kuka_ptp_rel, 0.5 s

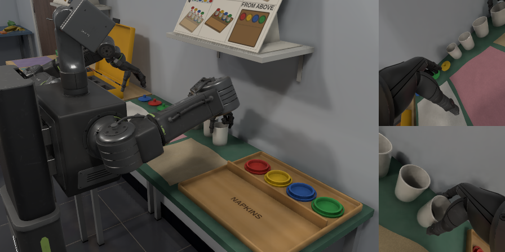R joints 102 0 -112 72 70 -62 81, 609 78 67, 0 0 -100, 100 1 0, 70, tips 13 -2 104, 20 80 107, 6 82 105, -8 33 56, -18 33 50. L joints 134 98 -111 124 81 -79 27, 415 405 182, 0 0 -100, -100 0 0, 81, tips 13 10 103, 18 -89 104, 3 -90 105, -11 -90 102, -24 -88 86. Torso joints 607. Base. Camera -224 -891 645, 53 74 -41, 81 -58 0

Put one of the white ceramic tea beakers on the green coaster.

R: GRIP(58.3)
R: SET_thumb({thumb_x 0.1, thumb_y 7.9, thumb_z 0.0})
R: SET_index({index_x -0.3, index_y 4.8, index_z -0.4})
R: SET_middle({middle_x -0.1, middle_y -9.1, middle_z 0.0})
